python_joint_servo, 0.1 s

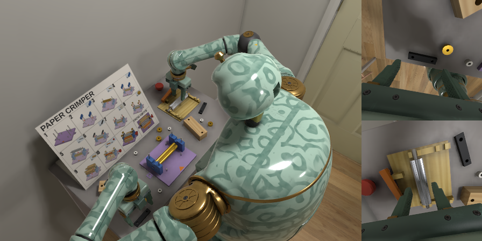R joints 96 45 -102 91 114 -90 -17, 530 -260 63, 0 0 -100, -100 0 0, 42. L joints 68 66 -80 138 114 -110 -74, 287 254 56, -20 1 -98, -1 -100 0, 87. Torso joints 287. Base. Camera -37 448 996, 39 -50 -78, -78 -62 1
right.servo_j([1.677, 0.789, -1.785, 1.596, 1.986, -1.573, -0.289])
right.gripper.move(0.042)
left.servo_j([1.179, 1.157, -1.396, 2.406, 1.985, -1.923, -1.291])
left.gripper.move(0.087)
torso.move(0.287)
base.move(0.000, 0.000, 0.000)

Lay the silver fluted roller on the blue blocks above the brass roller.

right.servo_j([1.656, 0.783, -1.786, 1.589, 1.964, -1.553, -0.294])
